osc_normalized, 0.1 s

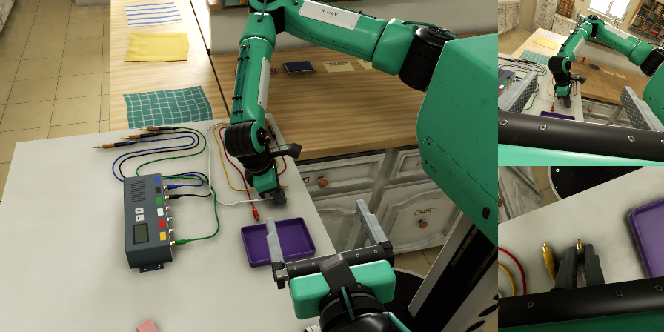R 413 -230 20, -43 12 -90, 28 96 -1, 11. L 528 96 351, -21 -97 -7, -97 20 16, 110. Camera 741 387 769, -27 -68 -68, -94 34 3

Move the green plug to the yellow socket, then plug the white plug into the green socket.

[0.028, -0.010, 0.064, 0.005, 0.000, 0.200, 1.00, 0.000, 0.000, 0.000, 0.000, 0.000, 0.000, -1.00]
